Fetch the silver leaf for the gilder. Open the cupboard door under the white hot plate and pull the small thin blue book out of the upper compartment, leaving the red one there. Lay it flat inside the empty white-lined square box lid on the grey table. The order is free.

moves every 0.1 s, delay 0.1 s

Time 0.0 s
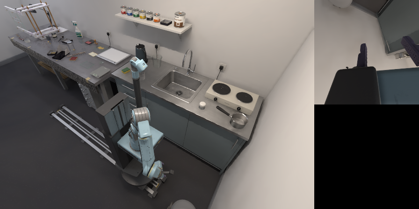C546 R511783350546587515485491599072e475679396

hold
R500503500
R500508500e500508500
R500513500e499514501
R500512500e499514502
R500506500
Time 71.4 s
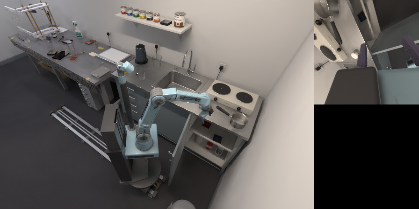C546 R605740442541591503430534437072e506680434

B522484481
B510492484
B501499487
B498501491
B499501494
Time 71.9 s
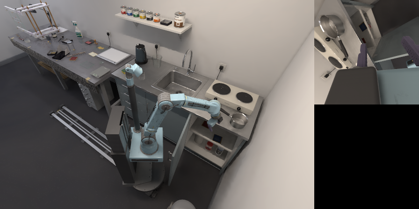C546 R612740428541591500426534442072e511680427

hold
hold
hold
hold
hold
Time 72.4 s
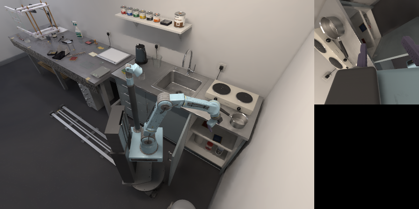C546 R612740427541591500426534442072e511680427

hold
R502507501499500500500
R505515501498499500500
R509525502498498500500
R513533503497498499500
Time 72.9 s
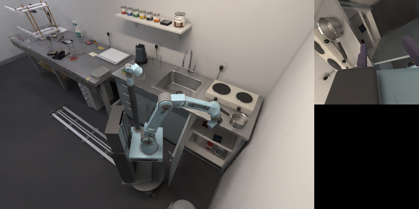C546 R614746427541591499426532440072e515681428

R516542505495498499500
R517547505494497499500
R517549504494497499500
R517549504495497499500
R517549505495498498500
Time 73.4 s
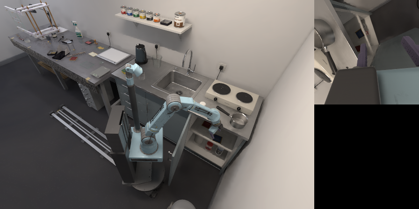C546 R624772430543590492430527434072e530688432

R517549506496498498500
R517549508497497498500
R516549510499498497500
R515548513501498496500
R514548515503498495500
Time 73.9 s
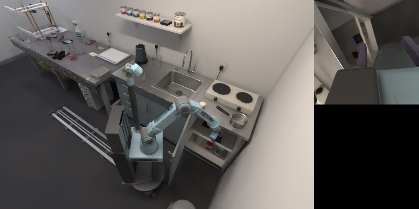C546 R633799435548587491435528430072e547701439

R513548517505499493500
R512547521508499492500
R511545525511500492500
R510542526513500491500
R508538527515500490500
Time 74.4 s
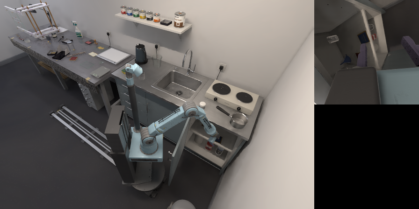C546 R639824447560580505441548435072e561718442

R506534526516500490500e521529489
R504529526516500490500
R503527527516500491500
R503525525516500491500
R503525525517500491500
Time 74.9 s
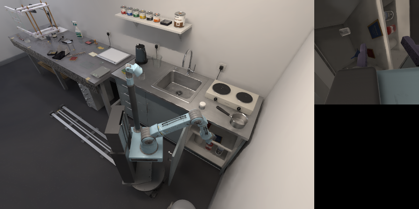C546 R642841462572564527452574454072e572735436

R504525525517500491500
R504523524516501491500
R503521522514501491500
R502519519512500492500e509538494
R502514513510500494500
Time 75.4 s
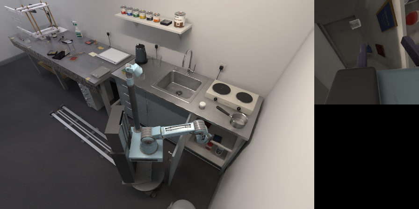C546 R643853475581542541465591477072e580758430

R501508509507500497500
R500503503
R500501501501500499500
hold
hold
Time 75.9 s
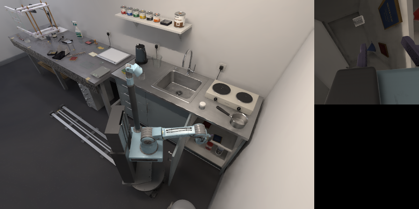C546 R643856477582536544468593483072e581763428

R506501503
R512503506
R518505510499499500500
R524506512
R527507514500499501500
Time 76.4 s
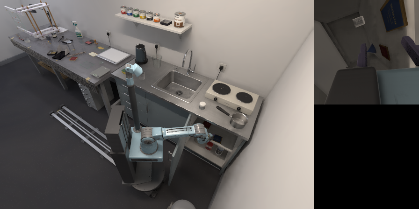C546 R651858481582536544468593482072e581768432

R528507514
R527507514500499500500
R527507513
R524507512
R519508510
